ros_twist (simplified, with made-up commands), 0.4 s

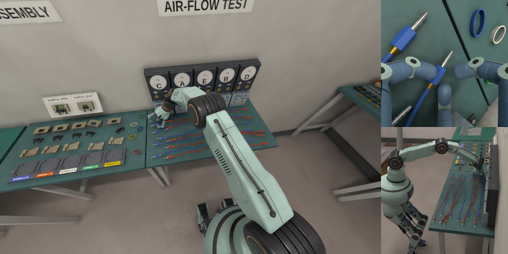R 601 341 18, -3 61 -79, 83 45 31, 23, tips 0 -19 132, 17 10 132, -17 10 132. Base. Head -10 54. Camera 46 197 693, 58 -10 -81, -17 -98 0

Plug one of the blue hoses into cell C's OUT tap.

twist: {linear: {x: 0.000, y: 0.000, z: -0.019}, angular: {x: 0.00, y: 0.03, z: 0.00}}
gripper: {position: 0.023}
thumb: {thumb_x: 0.000, thumb_y: 0.000, thumb_z: 0.000}
index: {index_x: 0.000, index_y: 0.000, index_z: 0.000}
middle: {middle_x: 0.000, middle_y: 0.000, middle_z: 0.000}
cmd_vel: {linear: {x: 0.000, y: 0.000}, angular: {z: 0.000}}
head: {pan: 0.00, tilt: 0.00}
